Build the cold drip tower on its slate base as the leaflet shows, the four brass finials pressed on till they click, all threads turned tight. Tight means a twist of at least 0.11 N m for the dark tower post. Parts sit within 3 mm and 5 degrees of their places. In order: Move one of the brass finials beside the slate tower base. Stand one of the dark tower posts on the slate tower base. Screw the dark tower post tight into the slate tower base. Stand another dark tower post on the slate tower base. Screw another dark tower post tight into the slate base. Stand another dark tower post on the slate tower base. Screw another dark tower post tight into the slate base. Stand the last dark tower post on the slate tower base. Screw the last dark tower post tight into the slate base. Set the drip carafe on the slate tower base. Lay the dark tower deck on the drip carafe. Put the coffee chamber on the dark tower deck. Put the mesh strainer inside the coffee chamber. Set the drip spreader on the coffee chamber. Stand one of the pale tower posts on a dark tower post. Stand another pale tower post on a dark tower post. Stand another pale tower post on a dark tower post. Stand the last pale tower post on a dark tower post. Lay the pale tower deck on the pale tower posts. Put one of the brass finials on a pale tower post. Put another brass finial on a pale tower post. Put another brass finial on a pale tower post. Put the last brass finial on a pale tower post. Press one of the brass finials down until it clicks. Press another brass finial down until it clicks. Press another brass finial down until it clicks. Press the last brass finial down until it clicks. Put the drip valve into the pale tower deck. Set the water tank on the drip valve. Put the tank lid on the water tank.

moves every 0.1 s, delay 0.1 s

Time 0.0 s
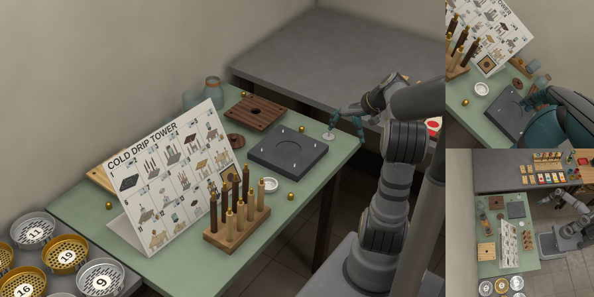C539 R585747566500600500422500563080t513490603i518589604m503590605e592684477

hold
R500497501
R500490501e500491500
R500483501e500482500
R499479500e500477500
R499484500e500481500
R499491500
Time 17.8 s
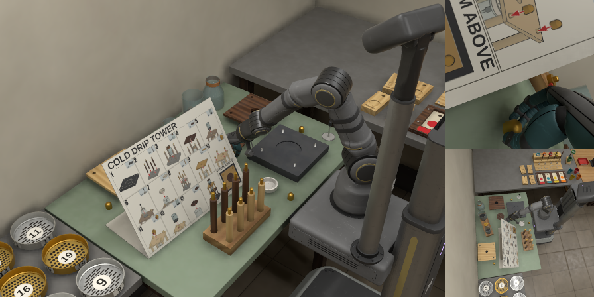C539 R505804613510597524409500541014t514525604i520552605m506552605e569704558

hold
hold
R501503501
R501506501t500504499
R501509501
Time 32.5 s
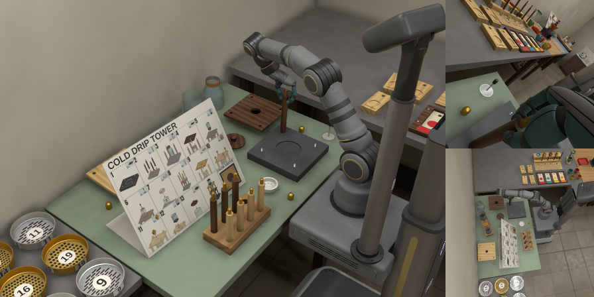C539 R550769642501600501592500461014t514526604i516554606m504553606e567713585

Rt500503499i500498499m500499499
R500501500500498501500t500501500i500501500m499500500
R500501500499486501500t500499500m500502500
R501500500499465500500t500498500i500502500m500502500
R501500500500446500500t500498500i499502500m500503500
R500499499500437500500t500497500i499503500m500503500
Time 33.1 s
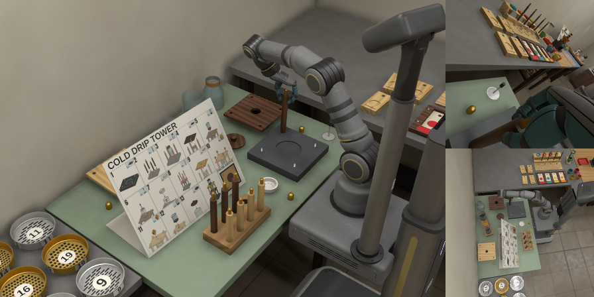C539 R550769642500600500599500485018t514524604i516556606m504554606e569711582

R500499500500435500500t500496500i499503500m500504500
R500499500500435500500t500497500
R500499501500435500500t499498500i502501500m500503499
R500500500500435500500i503500500m501502499
R500500500500435500500i504500500m501501499
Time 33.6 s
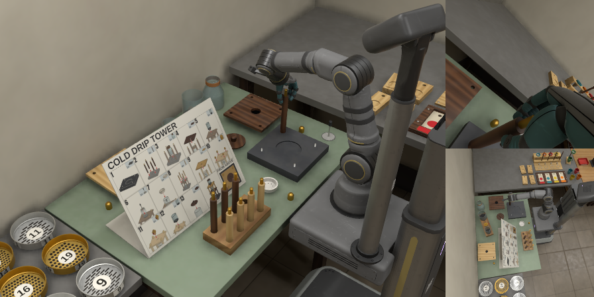C539 R550769642500600500567500574025t514521604i516559606m504559606e583700567

R500500500500435501500m501500500
R500500500500437501500
R500500501500440501500
R499499501501444500500e525501498
R499498502501447500500e526502509
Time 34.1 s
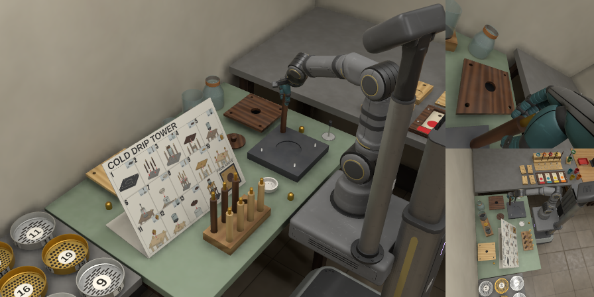C539 R550769641500600499477501597026t513520605i520559606m505559606e599697556

R499499501501449500500
R500500502500449500500e520505524
R501500501500448500500
R500498501500444500500e525513543
R500499501501440500500
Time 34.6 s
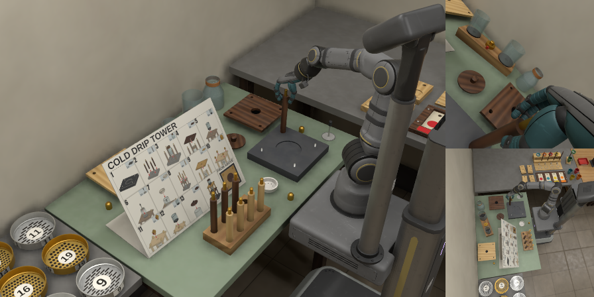C539 R550769641500600500415500553026t513520605i520559606m505559606e609699563

R500501501500437500500
R500504501500435499500
R500503501500435499500
R500502500500435499500e488540560
R500500500500440499500
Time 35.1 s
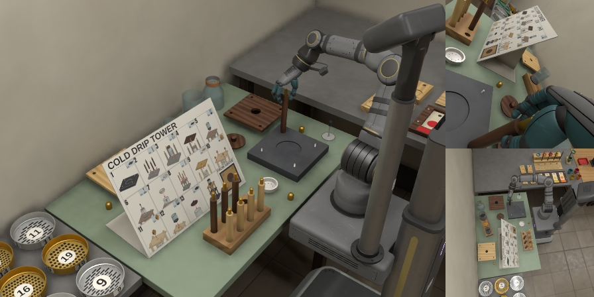C539 R550769642500600501408500460026t513520605i520559606m505559606e620712590

R499500500499459499500
hold
R500499499500495500500
hold
hold
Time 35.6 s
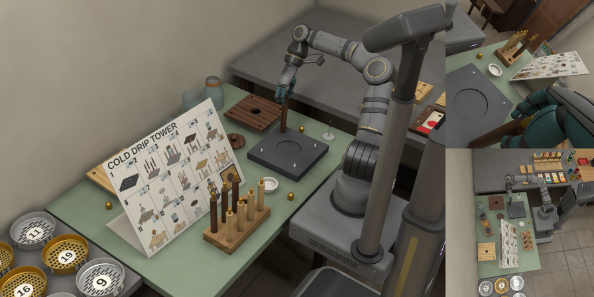C539 R550769642500600500436500423026t513520605i520559606m505559606e614722603

R499500500500501500500t499503500i500495500m500496500
R500500501500502500500t499505500i500494500m500494500
R500500501500503500500i500494500
R500499500500507500500t500505500i500496500m500495500
R500499500500524500500t501504499i500496499m500498499
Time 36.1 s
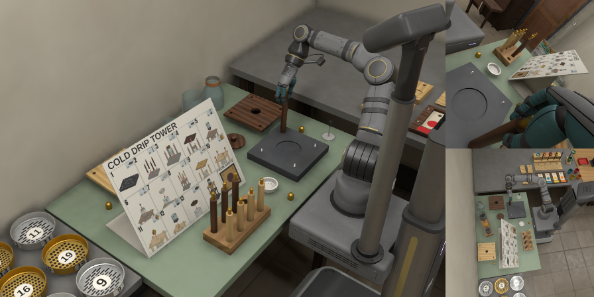C539 R550769642500600500434500425017t512524605i520553606m505554606e614722603

R500499500500544500500t502515495i499492497m500493497
R500499500500559500500t502519493i499490496m500492496e516462448
R499499499500564500500t502517494
R499498499500566500500t503517494
R499498499500566501500t504519493i498491497m499492496
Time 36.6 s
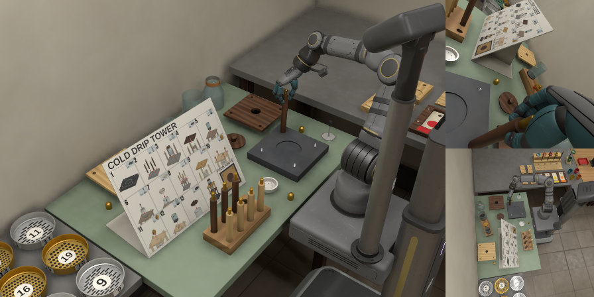C539 R550769642501600501401501487012t511526604i521551605m506552605e620711588

R500499500500564501500t505520493i498489497m499490496e467470435
R500500500500561500500t505518494i498490497m499491497e471481448
R499500500500557500500t504516495i498491497m500492497
R499500500500554500500t504512496i498492497m500494498
R499500500500551500500t503508498i498494498m500497499
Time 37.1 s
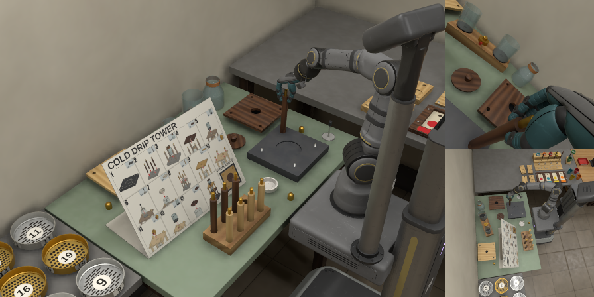C539 R550769642501600500431500572012t511527604i521551605m505551605e609698562

R499500500500551500500t503505499i498496499m500498499
R499500500500552500500t503505499
R499500501501556500500t503505499
R499500501501560499500
R499499501501563499500t503508498i499494498m500496499
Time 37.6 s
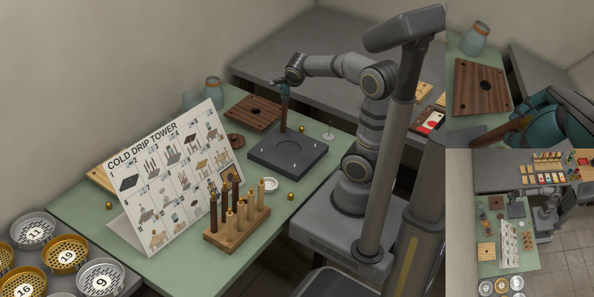C539 R550769642500600499504501600013t512526604i520552606m505552605e599697557

R499499501501565499500t503509498i499493498
R500499501501566499500
R500499500500566499500i499494498m500497499
R499499500500566499500t503508497i499495498m500498499
R499499500500566500500t503507498i499496499m500499500
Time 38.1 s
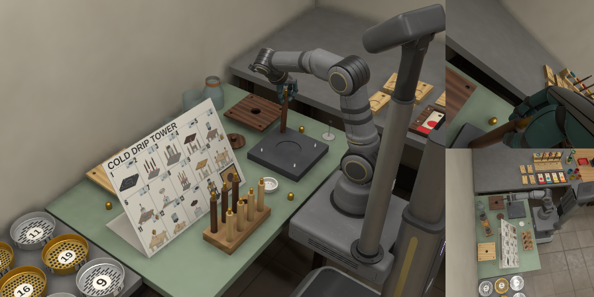C539 R550769642500600500586500552013t512525605i520551605m505551605e581700568

R499499500500565499500
R500499500500564500500t503509497i499494498m500498499
R499499500500549499500t503514496i498492497m500495498
R499499500500528500500t503513496
Rt503515495i498492497
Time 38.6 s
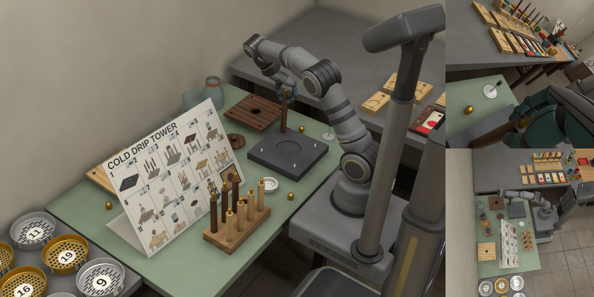C539 R550769642500600501594500465013t513526604i520551605m505551605e567712582

Rm500495498
Rt503512497i499493498m500497499
Rm500496499
hold
Rt502510497m500497499
R500498500t502509498i498493498
Rt501507498i499494498m500498499
Rt501506498
Ri499495498m500499499
Rt501505499
Rt501507498i498494498m500498499
Rt501505499i499496499
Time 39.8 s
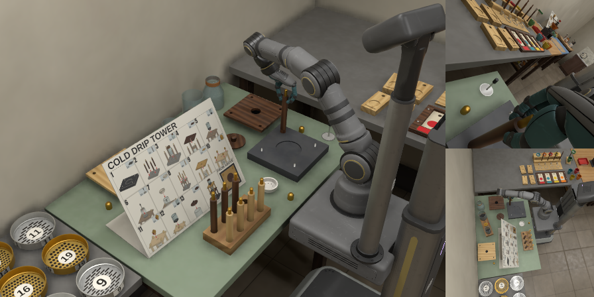C539 R550769642500600500592500461014t513525604i520552605m505552605e566713583

R500499500500499500500t500501500i500499500m500499500
R500499500500491500500t500499500i500501500m500501500
R500499500500472500500t500498500i500501500m500502500
R500499500500452500500t500498500i500502500m500503500
R500499500500439500500t500497500i500502500m500503500
R500499500500436499500t500496500i500506500m500505500
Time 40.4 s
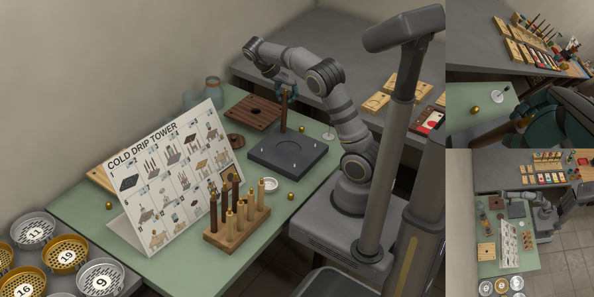C539 R550769642500600501600500498018t513523604i520554606m505554605e568709579

R500500500500435499500t500497500i500504500
R500500500500436500500
R500500500500435500500
R500499500500436500500
R500500500500435500500
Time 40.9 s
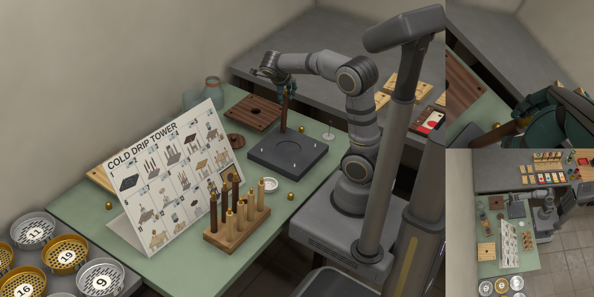C539 R550769642500600500556500583026t513520604i520559606m505559605e586699564

R500500500499436500500
R500500500500438500500
R500499501500440501500e533502498
R500498502501443501500e534504510
R500499502500444500500
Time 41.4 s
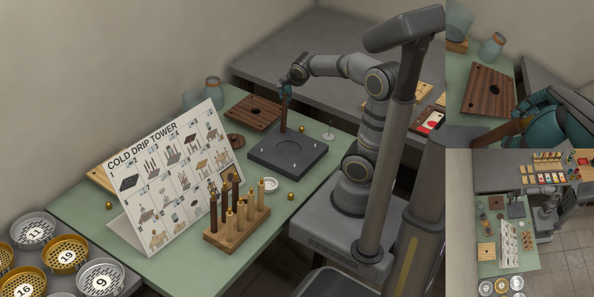C539 R550769641500600500466500594026t513520604i520559606m505559605e602697556

R500499502501443499500e537511534
R500500501500440500500
R500501501500436500500
R500503501499435500500
R500503501500434499500
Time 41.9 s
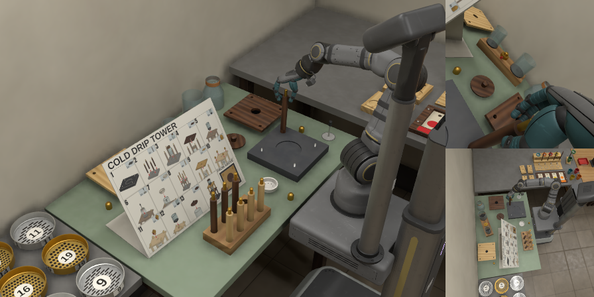C539 R550768641500600500405500531026t513520604i520559606m505559605e620703572

R500502501500435499500
R500501501500435499500
R500501500500436500500
R499501500500449500500
R499500500500470500500
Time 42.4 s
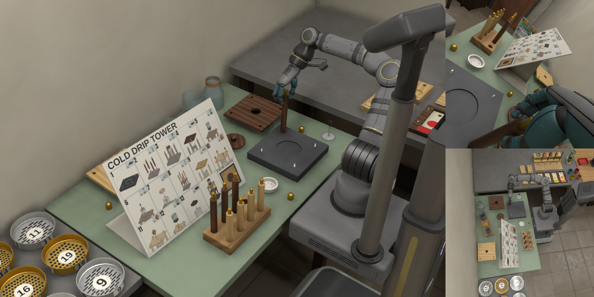C539 R550769642500600500422500438026t513520604i520559606m505559605e622723600

hold
hold
hold
Rt500501500i500498500m500499500
R500500500500501499500t500506500i500493500m500495500
R501500500500502499500
